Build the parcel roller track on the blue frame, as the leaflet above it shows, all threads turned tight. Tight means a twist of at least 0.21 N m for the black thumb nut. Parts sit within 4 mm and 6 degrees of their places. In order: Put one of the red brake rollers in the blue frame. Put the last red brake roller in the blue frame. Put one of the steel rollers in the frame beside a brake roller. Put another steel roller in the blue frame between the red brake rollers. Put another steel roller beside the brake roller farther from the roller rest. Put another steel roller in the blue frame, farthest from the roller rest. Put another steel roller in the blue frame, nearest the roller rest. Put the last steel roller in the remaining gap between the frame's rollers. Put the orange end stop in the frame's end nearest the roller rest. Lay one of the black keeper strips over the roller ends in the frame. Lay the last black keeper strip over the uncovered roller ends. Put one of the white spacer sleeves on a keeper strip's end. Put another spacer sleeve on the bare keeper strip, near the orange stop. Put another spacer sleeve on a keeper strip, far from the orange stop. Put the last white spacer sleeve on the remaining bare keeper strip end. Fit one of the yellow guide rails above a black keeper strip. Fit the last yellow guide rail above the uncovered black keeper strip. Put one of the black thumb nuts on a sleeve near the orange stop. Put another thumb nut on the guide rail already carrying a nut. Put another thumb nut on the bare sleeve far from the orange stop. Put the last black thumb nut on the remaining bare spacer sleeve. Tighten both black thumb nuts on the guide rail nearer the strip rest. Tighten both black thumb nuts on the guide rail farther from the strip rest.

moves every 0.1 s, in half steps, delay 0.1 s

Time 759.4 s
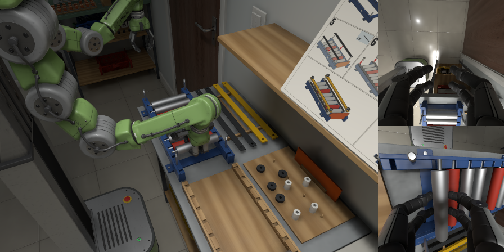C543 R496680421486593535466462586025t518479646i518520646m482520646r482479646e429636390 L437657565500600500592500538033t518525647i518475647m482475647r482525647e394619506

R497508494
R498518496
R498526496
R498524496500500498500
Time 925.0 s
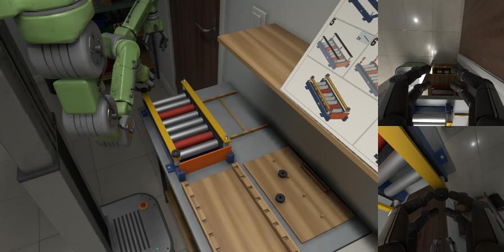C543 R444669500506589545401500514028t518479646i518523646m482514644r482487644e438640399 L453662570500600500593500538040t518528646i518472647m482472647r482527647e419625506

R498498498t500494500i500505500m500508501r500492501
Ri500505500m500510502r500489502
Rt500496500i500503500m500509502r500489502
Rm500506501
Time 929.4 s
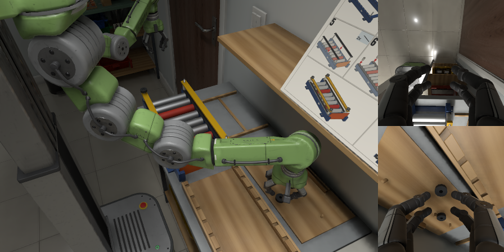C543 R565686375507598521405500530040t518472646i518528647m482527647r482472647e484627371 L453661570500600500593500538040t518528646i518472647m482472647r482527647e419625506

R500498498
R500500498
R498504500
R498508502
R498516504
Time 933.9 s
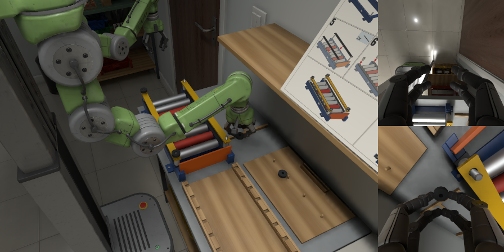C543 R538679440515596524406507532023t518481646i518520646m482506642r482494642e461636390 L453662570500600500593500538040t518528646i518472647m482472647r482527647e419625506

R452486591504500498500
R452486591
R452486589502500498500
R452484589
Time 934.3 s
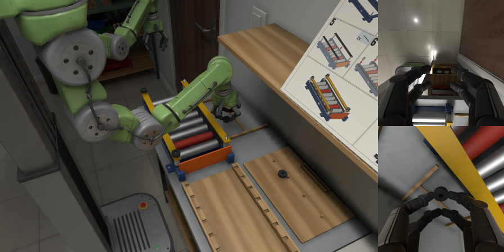C543 R527676461517595525406509533023t518481646i518520646m482506642r482494642e459635397 L453662570500600500593500538040t518528646i518472647m482472647r482527647e419625506

R452480589
R450478587502500502500
R448478585
R448476585500500504500
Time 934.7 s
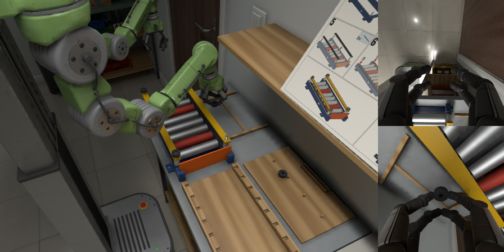C543 R517672481518595525406509533023t518481646i518520646m482506642r482494642e459631407 L453662570500600500593500538040t518528646i518472647m482472647r482527647e419625506

R446474585499498506500
R444472584499498506500
R441472582499498506500
R437472580497498508500
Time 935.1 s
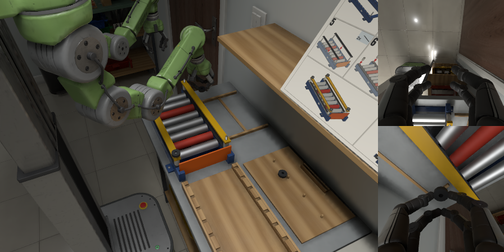C543 R505667500514596524406506532023t518481646i518520646m482506642r482494642e460624421 L453662570500600500593500538040t518528646i518472647m482472647r482527647e419625506

R435472578497498508500
R442476568499500508500
R455484554501500506500
R471494535500498504500
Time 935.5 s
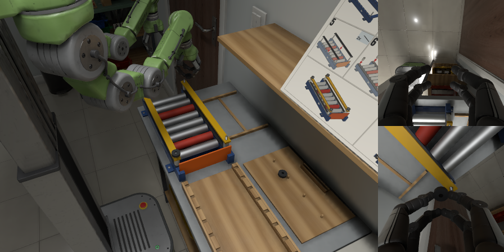C543 R491662517508597521405501532023t518481646i518520646m482506642r482494642e458615434 L453662570500600500593500538040t518528646i518472647m482472647r482527647e419625506

R489504515
R500506504
R502506500
R500502500
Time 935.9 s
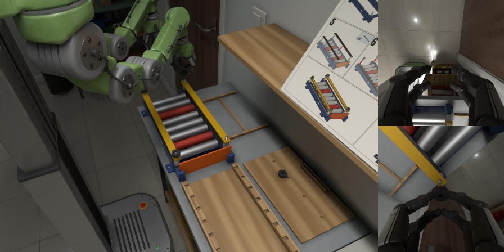C543 R489663521507598521405500531023t518481646i518520646m482506642r482494642e458614436 L453662570500600500593500538040t518528646i518472647m482472647r482527647e419625506

hold
hold
hold
hold
hold
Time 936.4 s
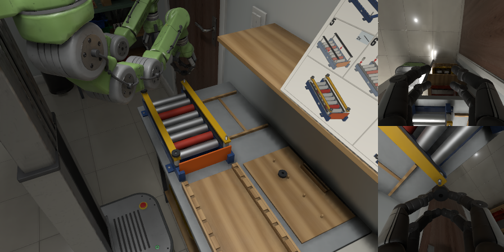C543 R489663521507597521405500531023t518481646i518520646m482506642r482494642e458614436 L453662570500600500593500538040t518528646i518472647m482472647r482527647e419625506

hold
R501498494
hold
hold
hold
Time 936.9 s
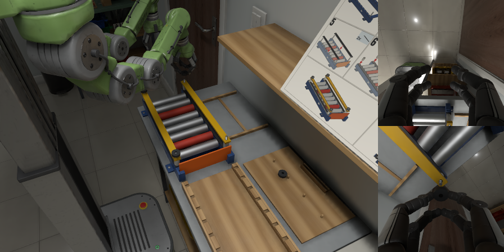C543 R490663521507597521405500531023t518481646i518520646m482506642r482494642e459614436 L453662570500600500593500538040t518528646i518472647m482472647r482527647e419625506

R497502494
R497506490498500500500
R497508486
R497512486498500500500
R497514488
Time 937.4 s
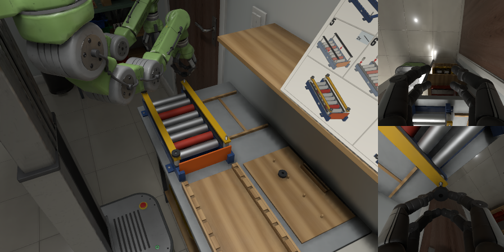C543 R489665519507598520405500531023t518481646i518520646m482506642r482494642e458616435 L453662570500600500593500538040t518528646i518472647m482472647r482527647e419625506

R497512492
R500510496
R500508498
hold
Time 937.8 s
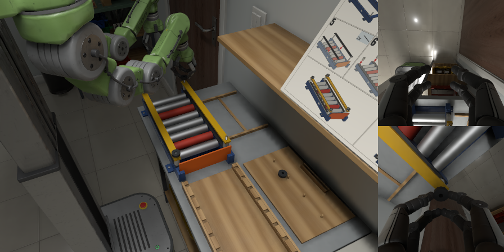C543 R489668519507598520405500531023t518481646i518520646m482506642r482494642e458616434 L453662570500600500593500538040t518528646i518472647m482472647r482527647e419625506

hold
hold
R498500496
R498504496
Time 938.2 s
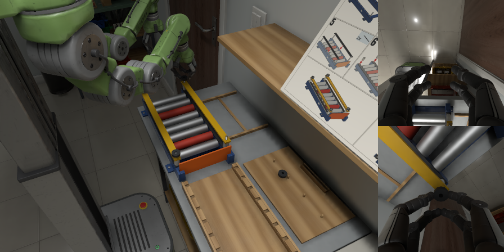C543 R489669519506598520405500531023t518481646i518520646m482506642r482494642e458617434 L453662570500600500593500538040t518528646i518472647m482472647r482527647e419625506

R500506496
R500506496
hold
hold
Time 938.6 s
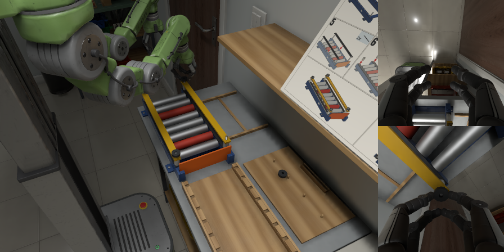C543 R489670519506598520405500531023t518481646i518520646m482506642r482494642e458617434 L453662570500600500593500538040t518528646i518472647m482472647r482527647e419625506

R500498496
hold
Rt500510496i499485495m500496498r500505498
Rt500503499i500495499m500498499r500502499
Rt500499500i500501500m500501500r500499500
Rt500499500i500501500m500501500
Rt500498500i500501500m500502500r500498500
Rt500498500i500501500m500502500r500498500
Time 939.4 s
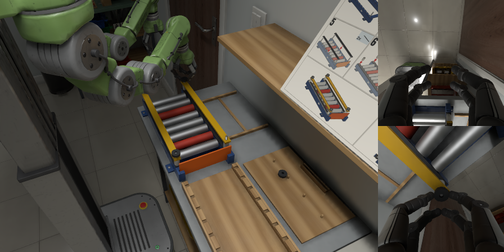C543 R489670518506598520405500531028t518479646i518523647m482508642r482492642e458617434 L453662570500600500593500538040t518528646i518472647m482472647r482527647e419625506

Rt500494500i500505499m500508501r500491501
Rt500494500i500508500m500515503r500485503
Ri500506500m500515503r500485503
Ri500501501m500512503r500489503
R498494498r500493502
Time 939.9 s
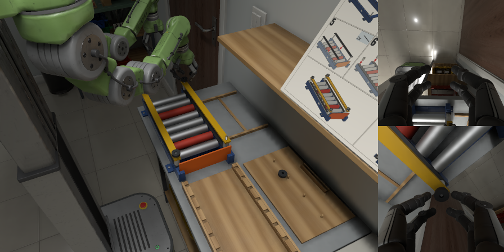C543 R489670518506598520405500531040t518473646i518529646m482522645r482478645e458617434 L453662570500600500593500538040t518528646i518472647m482472647r482527647e419625506

R498484498t501499501i500499500m500504501r500496501
R499476494500502500500
R508474481500504498500
R519478464502506498500
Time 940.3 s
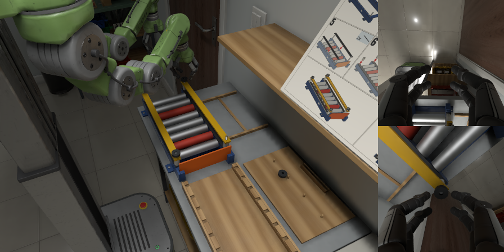C543 R489667518507598520405500532040t519472647i518528647m482527646r482473647e458617433 L453662570500600500593500538040t518528646i518472647m482472647r482527647e419625506

R534486439502512498500
R549496417502518496500
R556504408504522496500
R558508406504522496500
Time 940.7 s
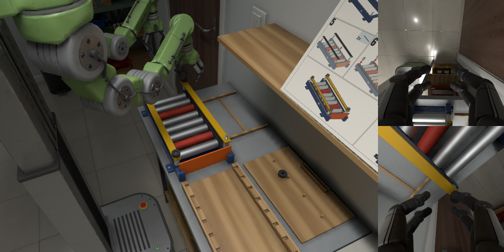C543 R498665504511597521409502542040t519472647i518528647m482527646r482473647e459624421 L453662570500600500593500538040t518528646i518472647m482472647r482527647e419625506

R558512410503522494500
R558516412501522494500
R558520412502522496500
R558518412504522496500
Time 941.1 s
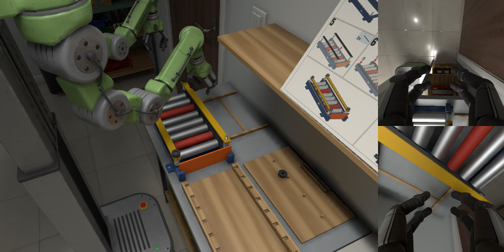C543 R511668485518596521417504556040t519472647i518528647m482528646r482472647e459631408 L453662570500600500593500538040t518528646i518472647m482472647r482527647e419625506

R558520410504522496500
R558520410502522498500
R560518412500522500500
R558518414502522500500
